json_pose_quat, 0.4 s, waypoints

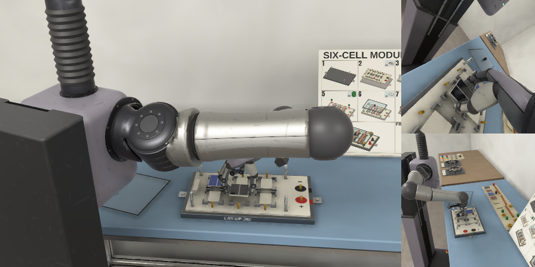R 327 -190 52, -1 3 -100, -35 94 3, 41, tips 13 12 105, 20 65 105, 6 65 105, -8 35 51. Base. Camera -557 -610 694, 77 45 -45, 48 -87 -5
{"arm": {"position": [0.327, -0.190, 0.052], "rotation": [0.004, 0.177, -0.984, -0.014], "gripper": 0.041, "thumb": [0.013, 0.012, 0.105], "index": [0.020, 0.065, 0.105], "middle": [0.006, 0.065, 0.105], "ring": [-0.008, 0.035, 0.051]}, "base": [0.000, 0.000, 0.000]}

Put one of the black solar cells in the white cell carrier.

{"arm": {"position": [0.327, -0.190, 0.045], "rotation": [0.003, 0.177, -0.984, -0.013], "gripper": 0.026, "thumb": [0.013, 0.017, 0.104], "index": [0.019, 0.063, 0.105], "middle": [0.005, 0.062, 0.104]}}
